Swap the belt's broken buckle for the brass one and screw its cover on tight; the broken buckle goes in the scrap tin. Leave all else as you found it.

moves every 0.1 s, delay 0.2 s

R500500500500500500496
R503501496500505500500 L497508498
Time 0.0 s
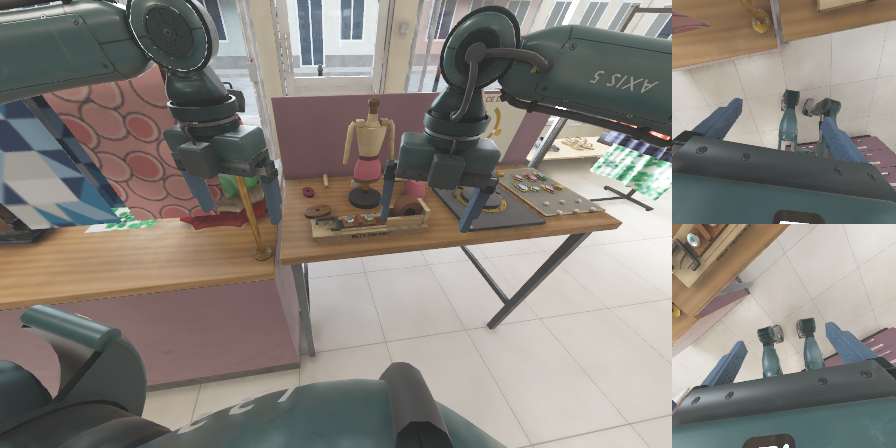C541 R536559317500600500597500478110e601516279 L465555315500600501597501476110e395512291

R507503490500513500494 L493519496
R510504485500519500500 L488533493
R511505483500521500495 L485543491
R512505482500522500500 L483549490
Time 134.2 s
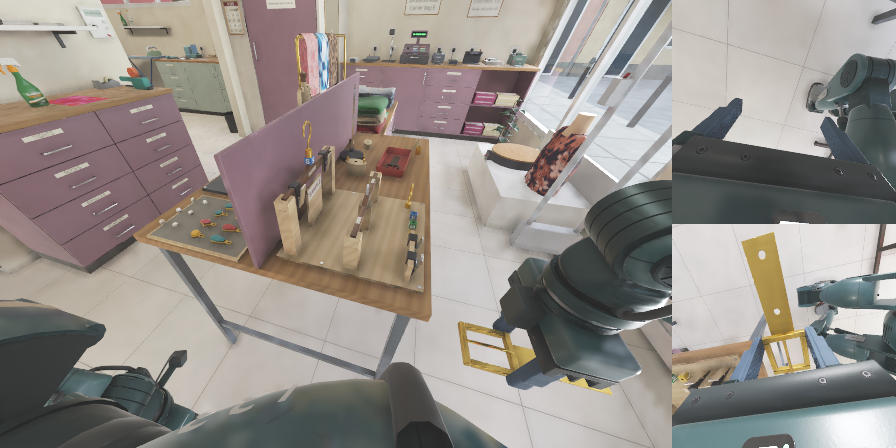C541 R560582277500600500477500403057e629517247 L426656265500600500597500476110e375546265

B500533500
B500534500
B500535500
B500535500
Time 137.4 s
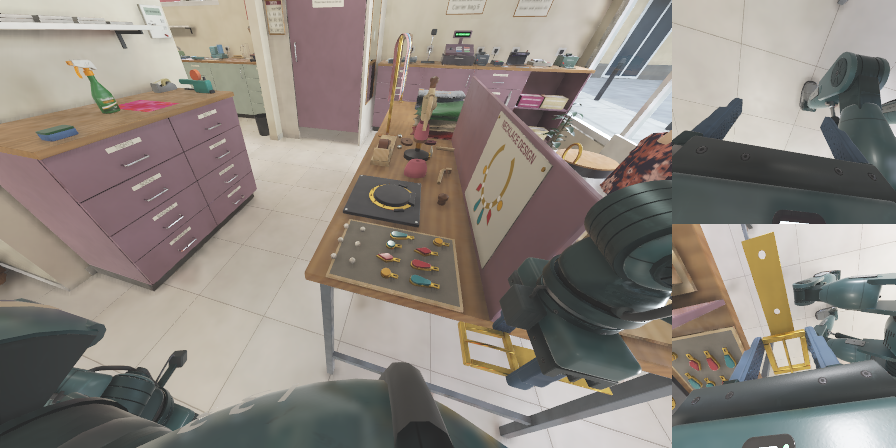C541 R561582277500600500477500403057e629517247 L427656265500600500597500476110e376546265

B500533500
B500532500
B500531500
B500530501
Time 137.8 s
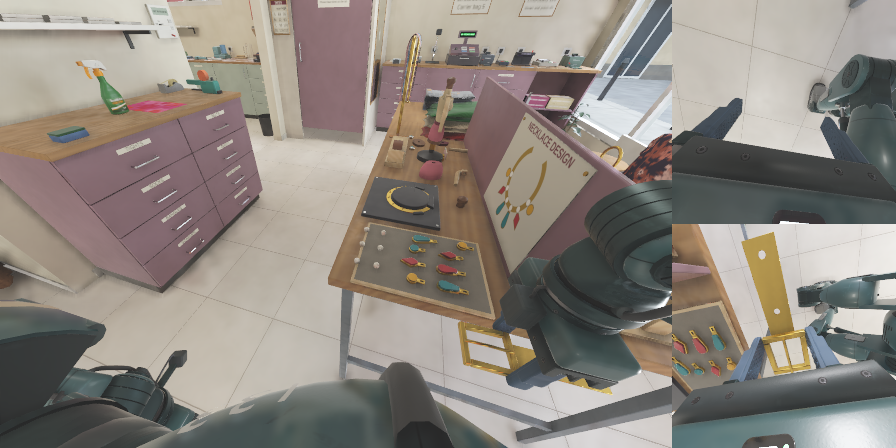C541 R560582277500600500477500403057e629517247 L427656265500600500597500476110e375546265

B500529501
B500527500
B500525499
B500524500
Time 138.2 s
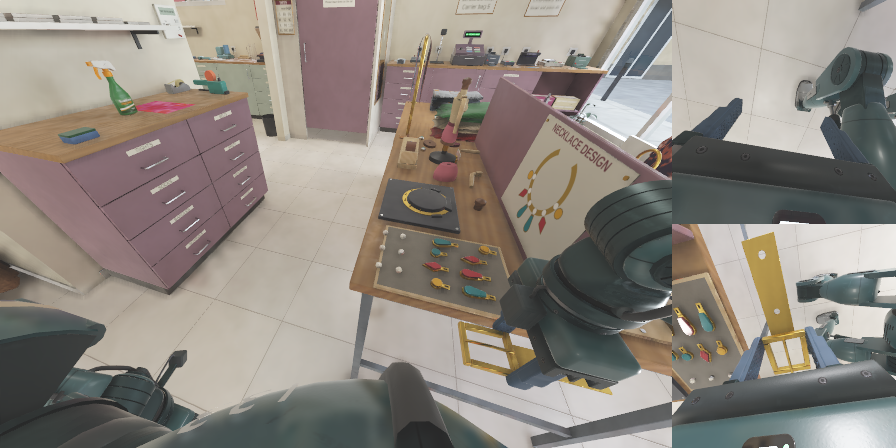C541 R560582277500600500477500403057e629517247 L427656265500600500597500476110e375546265

B500523500
B500521500
B500519500
B500518500
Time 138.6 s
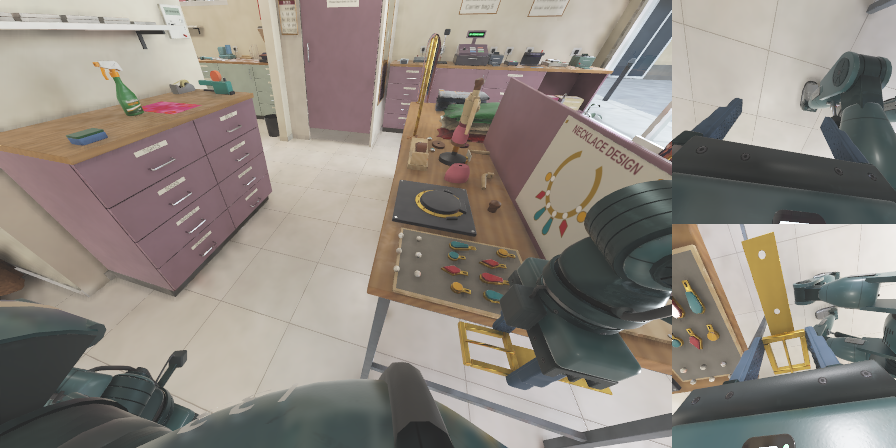C541 R560582277500600500477500403057e628517248 L426656265500600500597500476110e374546265

B500517500
B500515500
B500513500
B500511500
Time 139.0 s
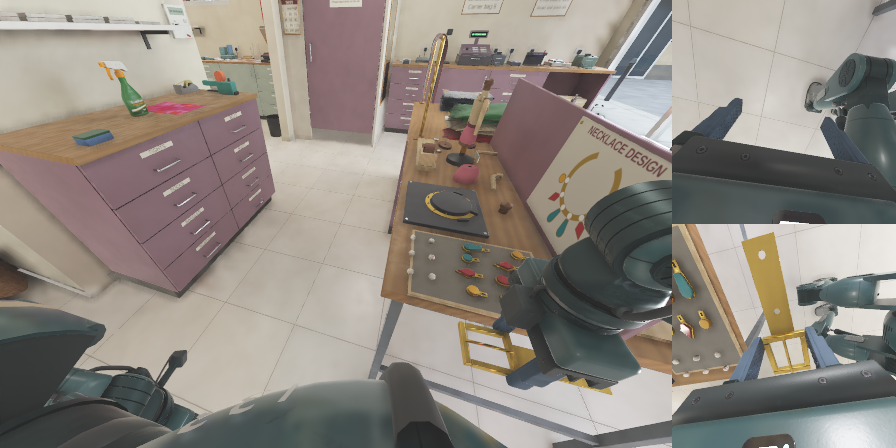C541 R560582277500600500477500403057e629517247 L427656265500600500597500476110e375546265

B500510500
B500508500
B500507500
B500505500
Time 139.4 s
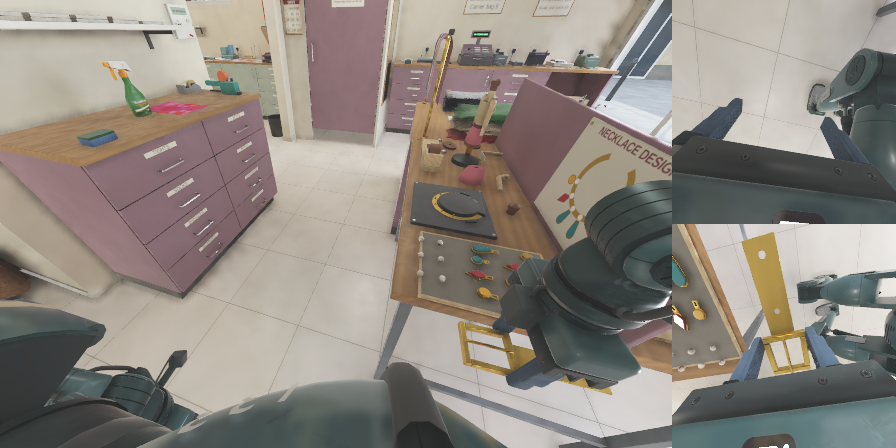C541 R560582277500600500477500403057e629517247 L427656265500600500597500476110e376546265

hold
hold
B500501498
B500504494
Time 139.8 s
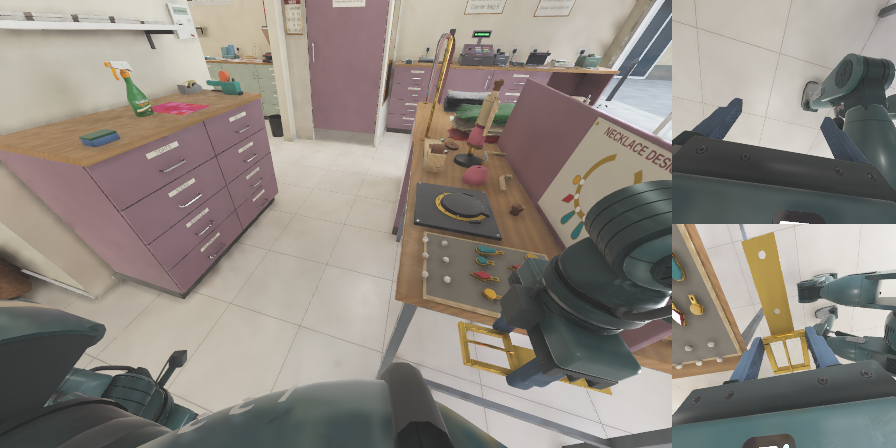C541 R560582277500600500477500403057e629517247 L427656265500600500597500476110e376546265

B500507490
B500509486
B501512481
B501514477
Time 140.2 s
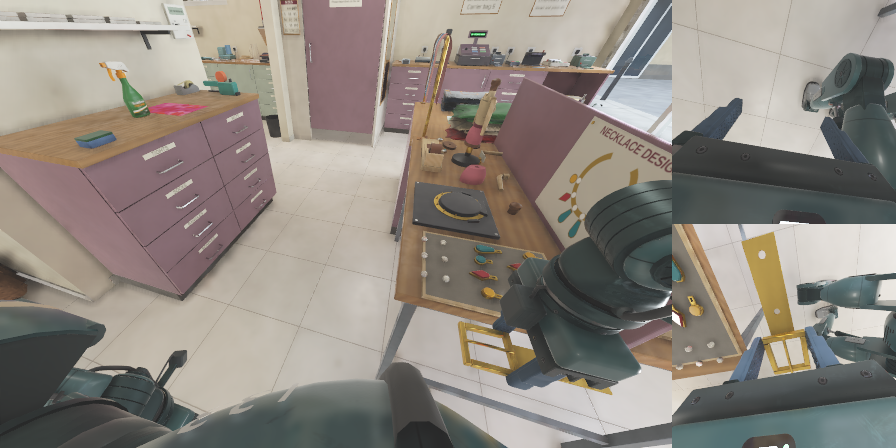C541 R560582277500600500477500403057e629517247 L426656265500600500597500476110e375546265

B501517474
B501519470
B502521466
B502523462
